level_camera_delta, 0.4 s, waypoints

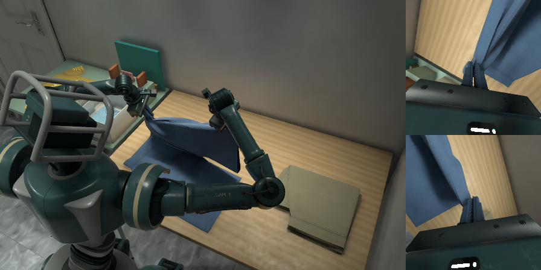R 28 873 958, 8 88 46, 61 -41 68, 4. L -282 980 1150, 29 93 23, -27 31 -91, 5. Base. Camera 1958, -4 69 72, 100 6 0

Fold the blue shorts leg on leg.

R535500501500502500496 L539500508501502499499 B483524510
